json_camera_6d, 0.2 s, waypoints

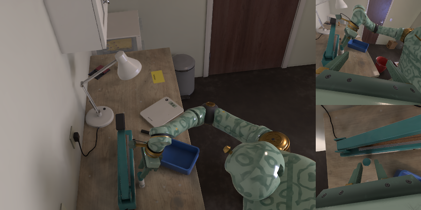R -63 266 1255, -35 73 59, -20 -68 71, 35. L 17 370 986, 32 -49 81, 95 15 -29, 110. Camera 1173, -6 -70 -71
{"right": {"position": [-0.063, 0.266, 1.255], "rotation": [-0.916, -0.128, -0.380, -0.200, -0.676, 0.709], "gripper": 0.035}, "left": {"position": [0.017, 0.370, 0.986], "rotation": [-0.024, -0.857, -0.515, 0.946, 0.147, -0.288], "gripper": 0.110}}

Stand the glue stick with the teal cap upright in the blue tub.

{"right": {"position": [-0.066, 0.290, 1.274], "rotation": [-0.915, -0.136, -0.380, -0.192, -0.682, 0.706], "gripper": 0.035}, "left": {"position": [0.017, 0.370, 0.986], "rotation": [-0.024, -0.857, -0.515, 0.946, 0.147, -0.288], "gripper": 0.110}}
